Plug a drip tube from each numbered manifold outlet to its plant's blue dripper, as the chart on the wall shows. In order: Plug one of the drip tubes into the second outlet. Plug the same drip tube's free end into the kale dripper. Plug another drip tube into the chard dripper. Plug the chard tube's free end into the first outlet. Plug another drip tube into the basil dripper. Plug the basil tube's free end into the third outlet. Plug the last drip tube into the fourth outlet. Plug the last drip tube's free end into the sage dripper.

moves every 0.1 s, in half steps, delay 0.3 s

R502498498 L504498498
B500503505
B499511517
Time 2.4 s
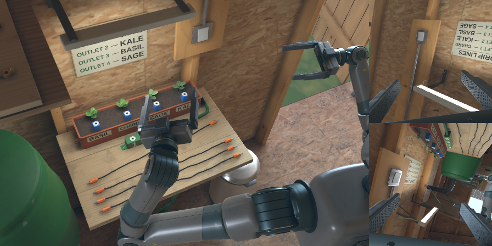C552 R613745516401507487514514402128e707793463 L503709438508507599407535505128e480786364

B498522533
B497532547
B496539559
B494543567
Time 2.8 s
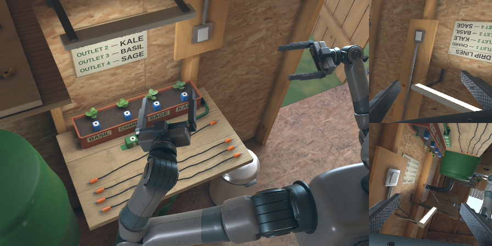C552 R602746514402506483518514403128e698793465 L497708431503507600406535500128e475786355

B494545569
B494544567
B495540562
B496533552
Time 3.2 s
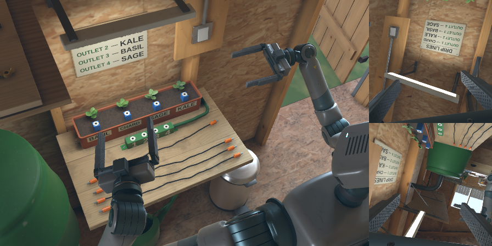C552 R553745498407507464537514408128e658793470 L465709397484507599408535483128e460786319

B498524538
B499513522
hold
hold
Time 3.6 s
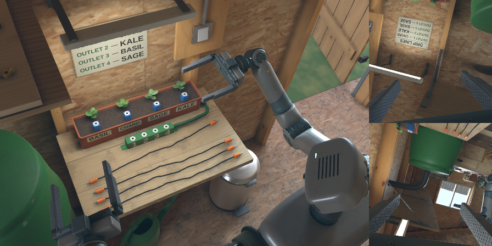C552 R516745478414507450551514415128e625793467 L445709364469507595412536469128e453785288

hold
hold
hold
hold
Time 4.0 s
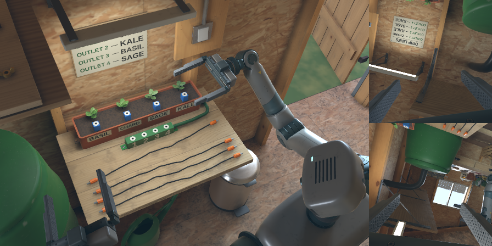C552 R515746478414507449551514415128e623793467 L446708363468507594412535468128e453785285

hold
hold
R504498500465502479460 L539514514490518496460
R502498498430506459460 L571530525478538493460
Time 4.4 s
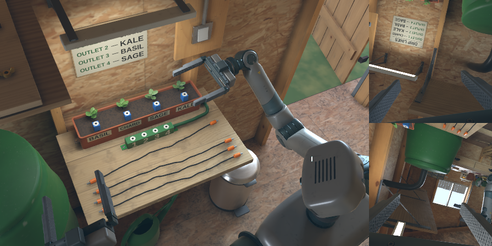C552 R514745477414507449552514415128e622793467 L445709362468507594412535468128e453786285

R502498498402508442460 L601542530469552487460
R504498500393510436460 L615542523467558485460
R504498500389510434460e518488511 L623538513467560483460
R504498500387510434475 L626532503469562481481
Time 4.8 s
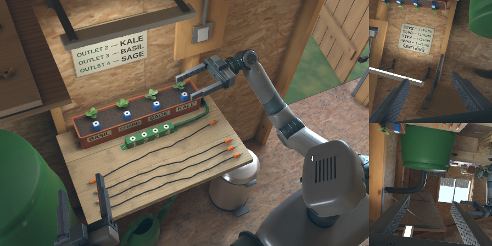C552 R514745477414507449549480415086e624791468 L453713366483516597409536478079e452783283

R504498500387510434500 L628524493471562479500
R504498500387510434500 L629514483475562475500
R504498500387510434500 L629502473477562473500
R504498500387510434500 L627492467477562469500
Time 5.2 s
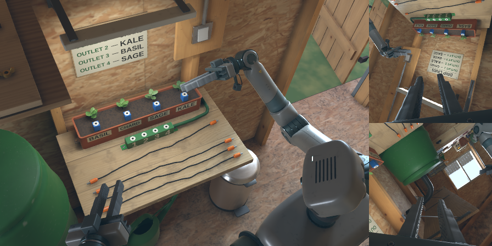C552 R514745477414507449526420445030e628789470 L472719368518533593410543502030e449776281

R504498500387510434500e521480513 L623480461479560467500
R504498500387510434500 L616468459480556461500
R504498500387508434500 L608454460482552457500
R504498498387508434500 L601440464484548451500
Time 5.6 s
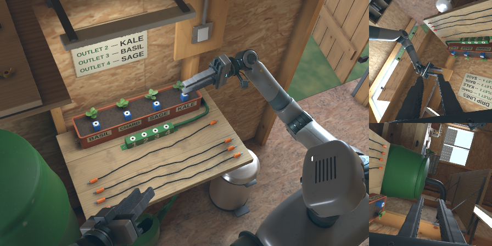C552 R514745477414507449490401504030e633786473 L492719363553539576423559524030e446770280

R504498500387508432500 L589428470486544447500
R506502498389508438500e524482511 L577418481486538443500
R515518483400506464500 L564412493486532439500
R527536469414504493500 L552406508485526437500
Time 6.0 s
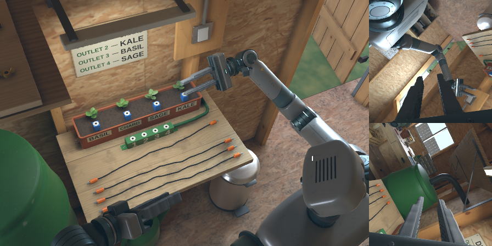C552 R514745477414507449459431560030e637782475 L509710357579527554449578535030e444766282

R539544464423508515500 L537406527485518435500
R549538470429512527500 L524406545483510433500
R555526484429516527500 L511414564481502431500
R560518496431520527500e545616378 L497424580479494433500
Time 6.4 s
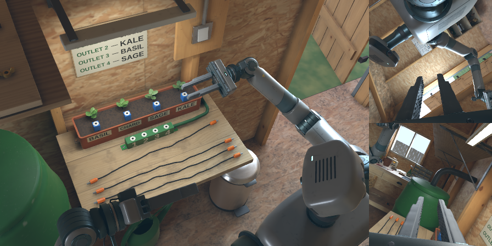C552 R517750474413492451454476586030e643791469 L518696358592502539484593534030e442766288

R563510512431524523500e543600380 L486438599479488433500
R563506524431526519500 L475452615477482435500
R560504538430530513500 L465470629476476439500
R556504546430532507500 L460488640472470443500
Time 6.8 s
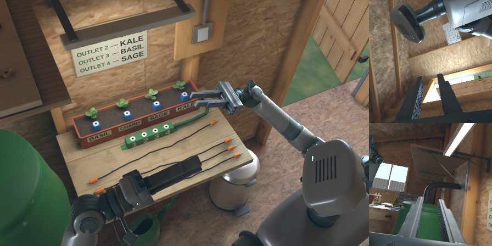C552 R526754472412463470465506594030e652810451 L518683370587472541520595523030e442768292

R548508550432534499500 L454508646470464447500
R540512550436532491500 L452526648468460451500
R528518543445530480500 L452544644468460459500
R519522537453528472500e610362608 L453558636469460465500
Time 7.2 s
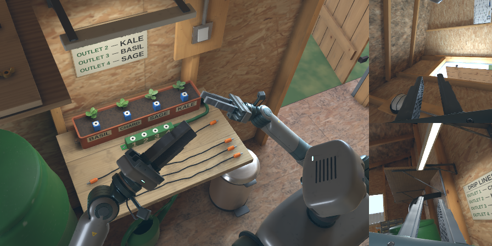C552 R534755479411454502481541589030e663817438 L512680392568453557548587514030e441767295

R511530528460526462500e591330630 L453572632467458471500e473426529
R505540518470522449500e565320628 L453588632463454475500
R502550508480518439500e537328615 L455608632459452482500
R504556498491512428500e514348594 L457630632453450488500
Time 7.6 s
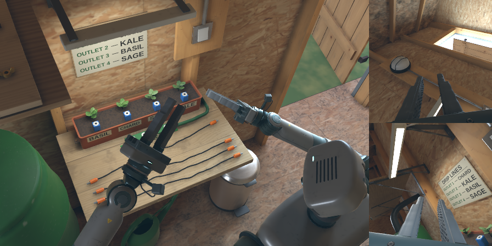C552 R537757485409470527500566575030e680799452 L504687415543452576564576512030e437757297

R508560492501506424500e495368578 L459646628450450494500
R511558486511500422500 L463658618446450502500
R513556485517494421500 L466664605444452508500
R518552489521490423500 L470668591443456516500
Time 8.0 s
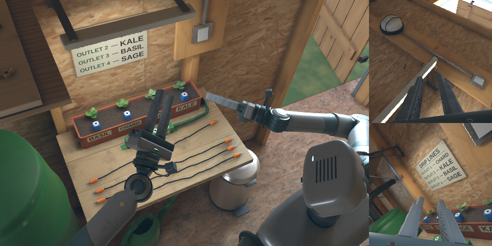C552 R537765486407505537530566569030e684775468 L497706436516468593568572513030e434750310

R520550495523486425500 L469666577443460520500e515492618
R522548499523484427500 L468664563441464524500
R522546503523482427500 L468658549441466528500
R520546507523478429500 L465652537441468530500
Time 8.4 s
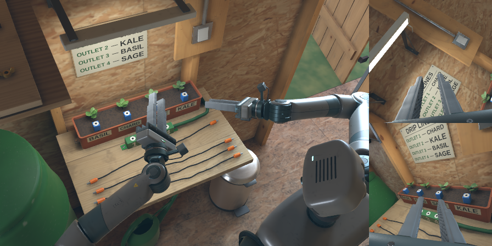C552 R539774485415539536551540576030e679757477 L491733453493498600561579506030e435750329

R520548511523476429500 L463646527443470532500e524494593
R519548515521474429500 L457640518443474534500e525488585
R517548515519472429500 L454632510441476536500
R517550515515470429500 L450624500441478536500
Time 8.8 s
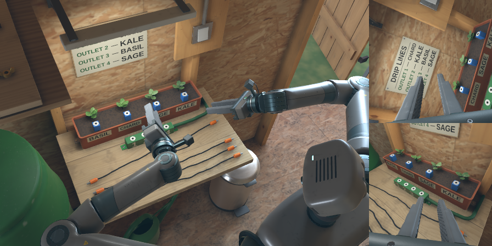C552 R543782486432565535551509585030e671746483 L485758460473526593548587489030e438750345

R515552517513468429500 L446618492441480534500
R515552517511468429500 L441610484441480534500
R515554519509468430500e395460516 L439604478439482532500
R515554519507468430500 L435596473439482532500e526492555
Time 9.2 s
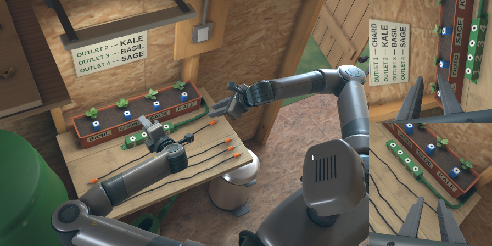C552 R545791489456583533535483592030e658738487 L477779462455546576533588466030e442748357

R515556519503468430500 L431588469439482530500e528490555
R515556519501470430500 L428580463437482529500
R517556521501470428500e374480495 L426576457437482527500
R519554523499472428500 L426568451435480523500
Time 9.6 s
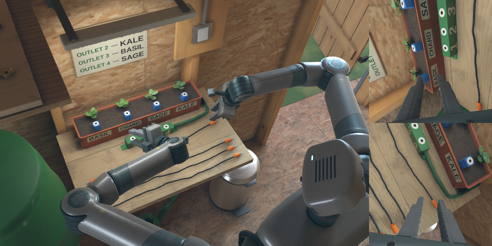C552 R547800493485594531508470595030e641732489 L467796458438558553522577441030e446747365

R519550525499472428500 L424560445435478519500
R521548525497474428500 L424552441435476515500
R519546527497476426500 L425548437436476509500e528488543
R517542529499478426500e352516454 L427542433436474503500e528468547
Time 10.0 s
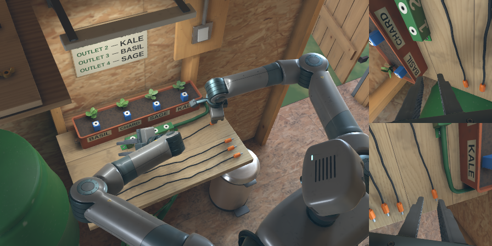C552 R550810497518594530480473594030e621730488 L454808451426563524520555419030e450747372

R513534531499480426500e344516442 L429534431438470496500e532458553
R505522532503482426500 L435528429442466490500e534458553
R497510528503484434500 L445520436449466486500e534466547
R495502518504488454500 L464510457468474489500e527480535
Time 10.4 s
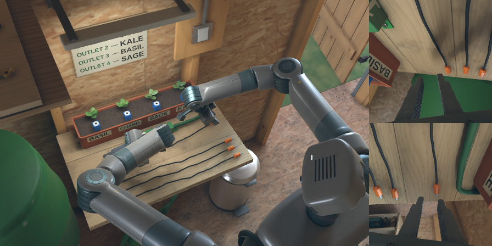C552 R553818502550580533460488591030e598732482 L442816441423563490531523408030e454743379

R496498508503494476500 L483502477
hold
hold
hold
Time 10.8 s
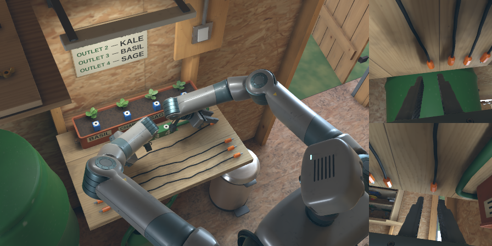C552 R552819506569561538452500588030e581737473 L435819433430562464546501411030e458738385

hold
hold
R502498498
L504496498
R504496498 L504496496
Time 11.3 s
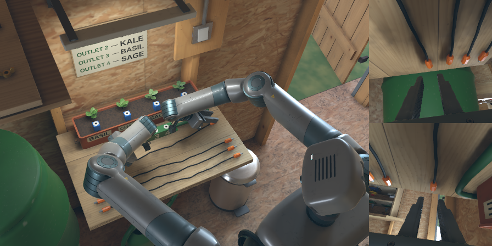C552 R552819506570560539451500587030e580738472 L435819433431562463547500412030e458738385

hold
hold
hold
R504520502500492500500 L496520496500492500500
R506542506500486500500 L490542492500484500500
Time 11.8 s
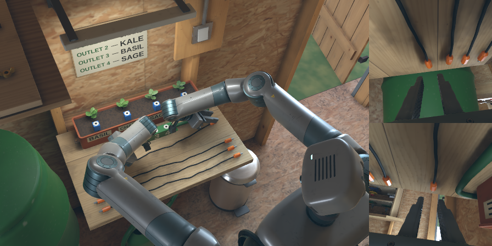C552 R552819506570560539451500587030e580738472 L435819433431562463547500412030e458738385

R506556506500486500500 L490558492
R506554504 L492556494
R502538500 L496538496
hold
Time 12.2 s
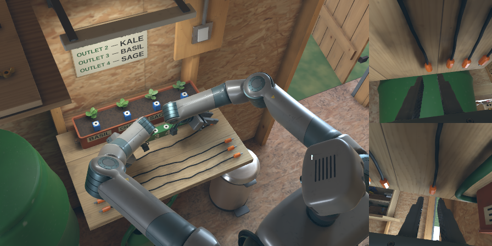C552 R553824507568560542447500585030e581740472 L433824432433562459552500415030e460742386

L502504498500500500500
R502498498500500502470 L502498498500500500470
R502498500
L502498500
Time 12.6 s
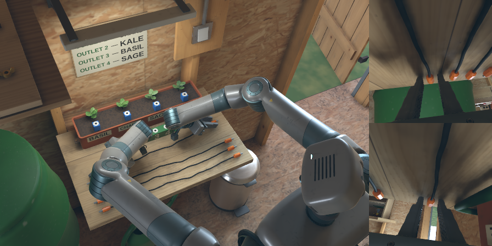C552 R553829507567560543446500584030e581744472 L433829432434562458553500415030e461746386

R502498500500500500500
hold
hold
R496472502499506514500 L510474508512496492500
R488446506495512530500 L521452519523490481500
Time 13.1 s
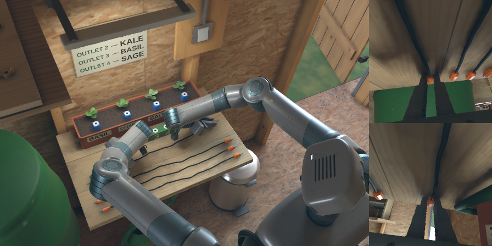C552 R553829507567561543446500584014e581744472 L433829432434562458553500415015e461746386

R482424511494516542500 L529432529531488473500
R480418511492518546500 L539430532535486469500
R476416511492520546500e565432535 L544434538535486469500
R473416515492520548500 L548442542535486469500e477460475
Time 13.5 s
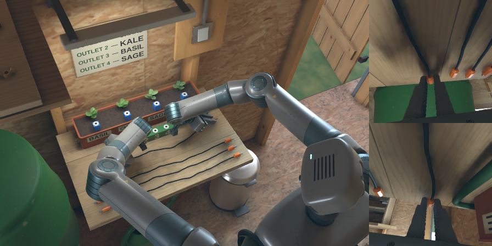C552 R551823508561569539450495586014e586737476 L435824434440571462556503417015e457741383

R469416517492520548500 L550446546535486469500
R469418517492520548500 L554452548537486469500
R469422517492518548500 L558456550537486469500
R467426517492518548500 L560460552537486469500
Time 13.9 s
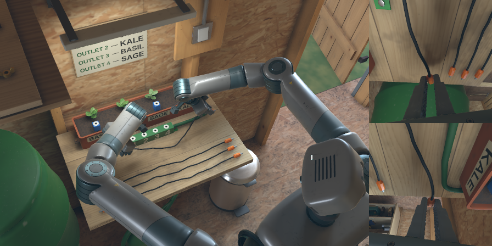C552 R547810510544585530462487592014e598726482 L442814441456586474563509423015e453734378

R467430519492518546500 L562466554535486469500
R465434519492520546500 L562472556535486469500
R465440521492520546500 L562478558537486469500
R463446519492520548500 L562482558537488469500
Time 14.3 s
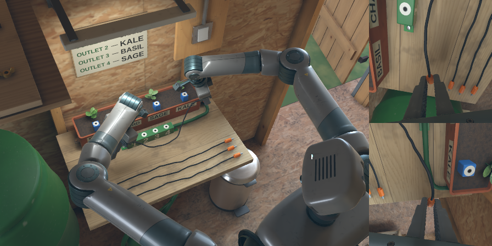C552 R541798513523595522476483596014e609720485 L451808449474596489571512431015e450733374

R463454519492518548500 L562486558537488469500e489522480
R465462519492518548500e554508510 L560492558537486469500
R465470519492518548500 L558494558537486469500
R465476517492520548500 L558500558537486469500
